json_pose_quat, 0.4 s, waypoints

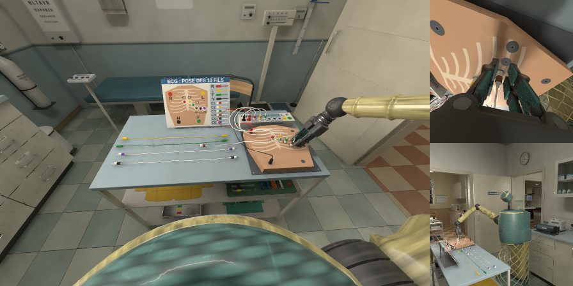R 599 -531 890, 3 38 -93, -100 7 -1, 21. Base. Head -8 47. Camera 129 -12 1455, 68 -9 -73, -14 -99 0
{"arm": {"position": [0.599, -0.531, 0.890], "rotation": [0.144, -0.669, 0.718, 0.128], "gripper": 0.021}, "base": [0.000, 0.000, 0.000], "head": [-0.137, 0.820]}

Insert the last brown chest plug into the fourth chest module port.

{"arm": {"position": [0.599, -0.540, 0.968], "rotation": [0.129, -0.662, 0.730, 0.111]}}
